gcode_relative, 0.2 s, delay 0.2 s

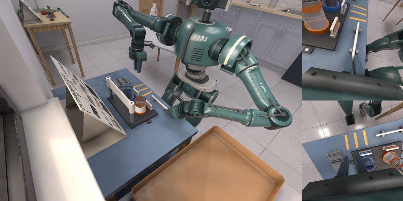R 336 -173 146, 0 0 -100, 9 100 0, 22. L 333 98 18, -7 -71 -70, -100 10 0, 7. Base. Camera 818 429 599, -53 -52 -67, -74 67 7

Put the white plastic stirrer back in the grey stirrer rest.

T2 G91 G1 X0.0 Y0.0 Z0.0 A0.0 B0.0 C-0.2 S23.8
